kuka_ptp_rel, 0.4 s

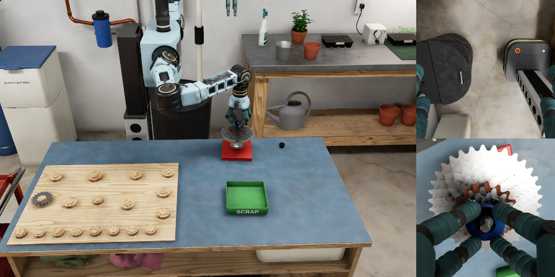R joints 60 86 -55 120 91 -95 53, 386 -365 159, 1 0 -100, 94 -34 1, 9, tips 21 -12 129, 19 14 130, -19 12 129, -19 -12 129. L joints 4 134 7 91 135 -99 96, 382 421 398, 0 0 -100, 0 -100 0, 112, tips 19 66 131, 19 -66 131, -19 -66 131, -19 66 131. Torso joints 750. Base. Camera 262 -1739 1031, 0 82 -57, 100 0 0

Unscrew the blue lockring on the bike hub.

R: PTP_REL {A1 -1.35, A2 -0.23, A3 1.50, A4 -0.18, A5 0.01, A6 -0.48, A7 -49.81}
R: GRIP(0.0)
R: SET_thumb({thumb_x 0.0, thumb_y -1.0, thumb_z 0.9})
R: SET_index({index_x 0.0, index_y 1.1, index_z 0.5})
R: SET_middle({middle_x 0.0, middle_y 1.1, middle_z 1.0})
L: PTP_REL {A1 0.17, A2 -0.02, A3 -0.05, A4 0.12, A5 -0.01, A6 -0.03, A7 0.05}
